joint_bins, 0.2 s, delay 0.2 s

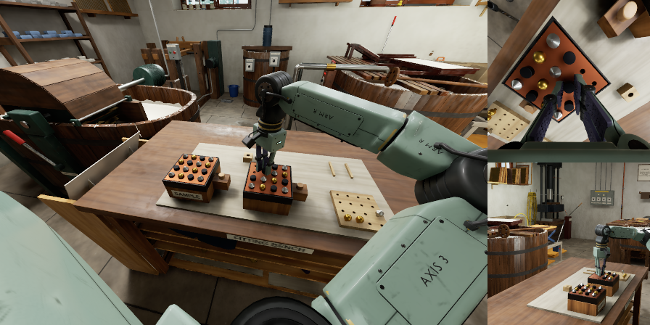R joints 35 113 -73 109 -63 97 -76, 612 186 130, 0 0 -100, 42 91 0, 18. Torso joints 606. Base. Camera 229 43 486, 66 39 -64, 51 -86 0

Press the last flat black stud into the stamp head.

128 127 126 129 127 127 128 0 128 128 128 128
